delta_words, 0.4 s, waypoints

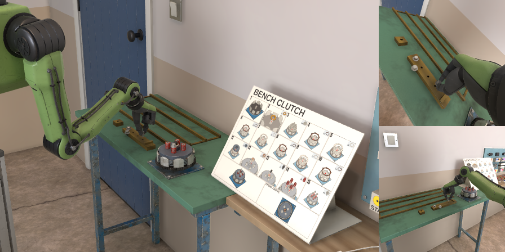R -162 794 1797, 0 100 0, 53 0 85, 1, tips 16 36 123, 16 59 125, 6 45 63, -10 43 56. Base. Camera 844, 0 40 92, 100 -1 0

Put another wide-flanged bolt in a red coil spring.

R right 20 up 70 near 30 cw 7 close 1t501507497i501492498m500500500r500499500 B500500500
